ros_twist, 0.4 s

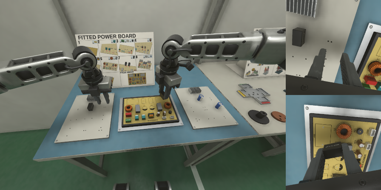R 454 -114 93, 0 0 -100, -93 -36 0, 33. L 441 167 68, 0 -1 -100, 6 -100 1, 29. Base. Head -2 46. Camera 121 -3 429, 70 -3 -72, -4 -100 0

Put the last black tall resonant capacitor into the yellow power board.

right_twist: {linear: {x: 0.046, y: 0.111, z: -0.064}, angular: {x: 0.01, y: 0.01, z: -0.66}}
right_gripper: {position: 0.000}
left_twist: {linear: {x: 0.008, y: 0.159, z: -0.029}, angular: {x: 0.00, y: 0.00, z: 0.00}}
left_gripper: {position: 0.029}
cmd_vel: {linear: {x: 0.000, y: 0.000}, angular: {z: 0.000}}
head: {pan: 0.00, tilt: 0.00}
